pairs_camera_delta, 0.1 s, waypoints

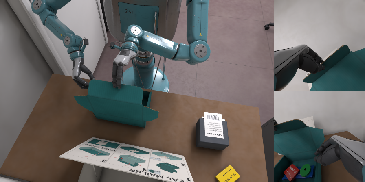R -203 -31 892, 72 64 25, -50 74 -44, 2, tips 15 38 124, 22 55 126, 4 55 125. L -74 -26 733, -15 97 17, 16 -15 98, 0, tips 15 -38 125, 22 -53 126, 4 -54 125. Base. Camera 878, -3 -53 -85

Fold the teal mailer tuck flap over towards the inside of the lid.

R: position x=-53 y=+19 z=-53 rotation rx=+0.3 ry=-0.5 rz=+0.0 grip=+23 thumb thumb_x=+0 thumb_y=-11 thumb_z=+0 index index_x=-1 index_y=+12 index_z=+0 middle middle_x=+0 middle_y=+11 middle_z=+0 | L: position x=+0 y=-2 z=-3 rotation rx=+0.0 ry=+0.1 rz=-0.1 grip=+5 thumb thumb_x=+0 thumb_y=+3 thumb_z=-1 index index_x=-1 index_y=-4 index_z=-1 middle middle_x=+0 middle_y=-4 middle_z=-1 | base forward=+0 left=+0 turn_left=+0.0
